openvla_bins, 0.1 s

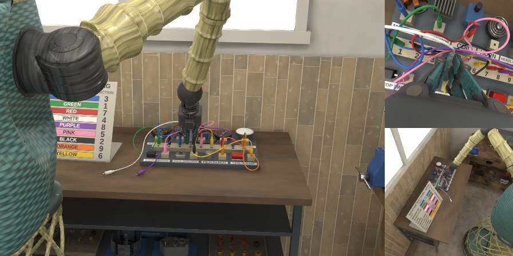R -7 31 1901, 1 67 75, 100 4 -4, 11. Base. Camera 775, 2 -94 -35

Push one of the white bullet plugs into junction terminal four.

128 128 128 128 128 128 0 128 128 128
